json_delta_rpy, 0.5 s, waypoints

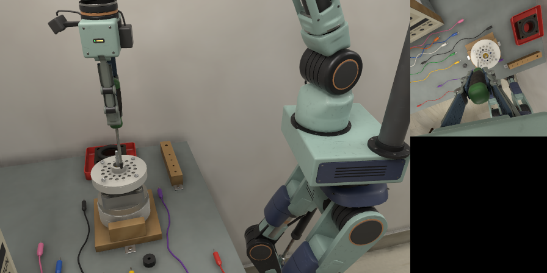R 517 146 318, 0 1 -100, 3 -100 -1, 26. Base. Camera 385 810 642, -6 -86 -51, -100 7 0

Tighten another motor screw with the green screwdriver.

{"arm": {"position": {"x": 23.4, "y": 5.1, "z": 3.1}, "rotation": {"roll": -0.3, "pitch": -1.1, "yaw": 63.7}, "grip": 0.00}, "base": {"forward": 0.1, "left": -0.1, "turn_left": 0.0}}
